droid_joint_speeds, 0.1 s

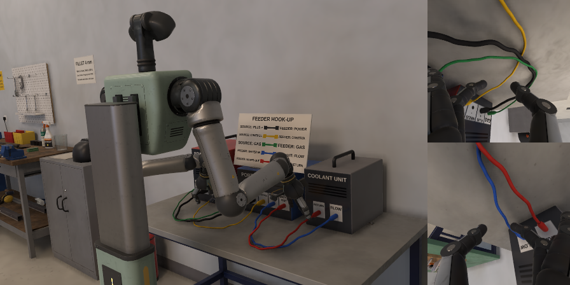R joints -4 16 2 110 -29 -87 -19, 496 -343 128, 31 -25 -92, 65 76 1, 41, tips 0 -31 145, 23 102 129, 0 29 146, -23 99 132. L joints 9 21 -39 106 -14 -103 17, 459 181 106, 22 36 -91, -83 55 2, 42, tips 0 31 145, 23 -100 131, 0 -29 146, -23 -103 129. Torso joints 908. Base. Camera -848 -1181 680, 71 69 -16, 69 -72 -7

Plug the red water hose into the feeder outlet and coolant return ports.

[-0.10, 0.34, -0.34, 0.03, 0.35, -0.09, 0.61, 0.67, 0.000, 0.000, 0.000, 0.000, 0.000, 0.000, 0.000, 0.000, 0.000, 0.000, 0.000, 0.000, 0.00, 0.00, 0.00, 0.00, 0.00, 0.00, 0.00, 0.67, 0.000, 0.000, 0.000, 0.000, 0.000, 0.000, 0.000, 0.000, 0.000, 0.000, 0.000, 0.000, 0.000, 0.000, 0.000, 0.00]
